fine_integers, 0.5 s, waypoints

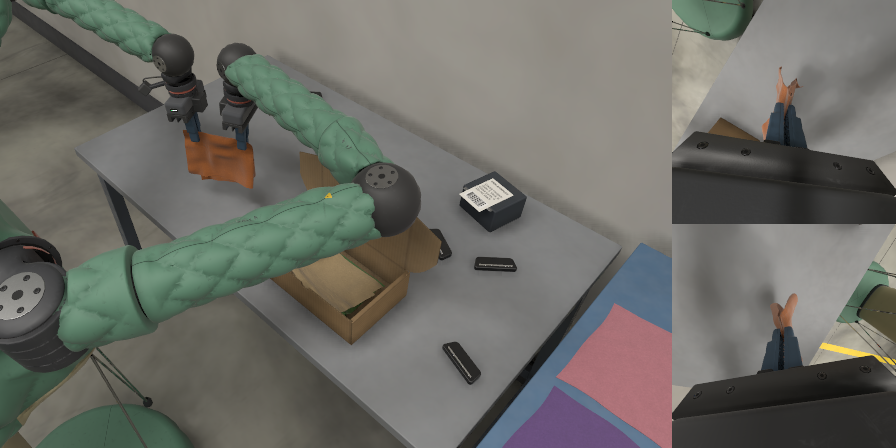R 654 8 222, -4 6 -100, -87 -49 0, 4. L 595 112 222, 3 -6 -100, 87 50 -1, 4. Base. Camera 25 -889 1052, 51 48 -72, 69 -72 1
65378,797,22212,-26846,15661,924,352,59517,11232,22225,15486,26660,-609,359,0,0,0

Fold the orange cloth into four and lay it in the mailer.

65382,799,22218,-26839,15661,927,575,59511,11241,22222,15511,26656,-594,0,1,1,-2
